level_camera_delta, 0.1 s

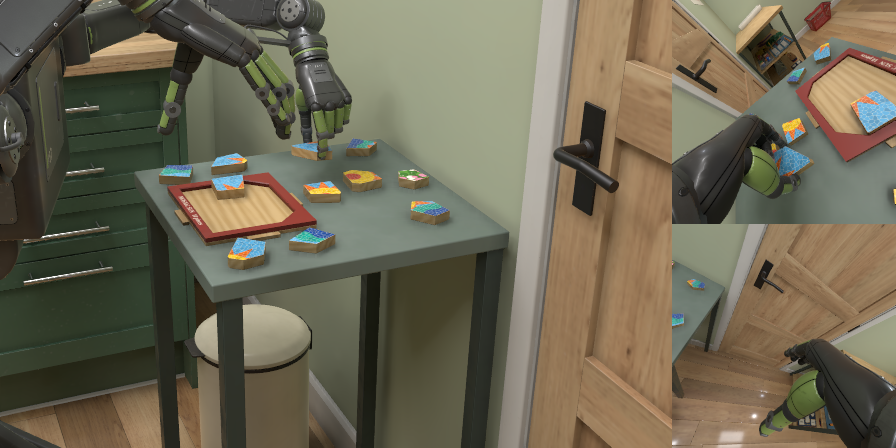R -110 335 985, 0 100 0, 99 0 11, 96, tips 15 -12 123, 21 106 124, 4 106 125, -13 107 122, -28 104 102. L -25 573 1574, 0 100 0, -40 0 92, 28, tips 15 -15 125, 15 -73 125, 7 -44 68, -10 -41 61, -21 -40 55. Base. Camera 635, 1 41 91, 100 -2 0

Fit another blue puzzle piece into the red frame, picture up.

R500500500500500500500 L489501471499465500485t500494500i501506499m500500501r500500501l500500500 B500500500
